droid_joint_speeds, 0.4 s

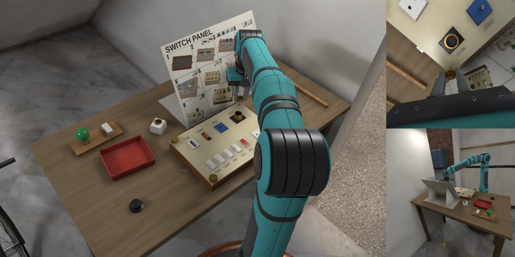R joints 52 -2 107 0 75 -6, 413 -443 916, 0 0 -100, 72 70 0, 24. Base. Camera -13 387 1710, 42 -55 -72, -78 -62 2

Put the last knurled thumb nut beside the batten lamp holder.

[0.00, 0.01, 0.01, 0.00, -0.01, 0.00, 0.87, 0.000, 0.000, 0.000]
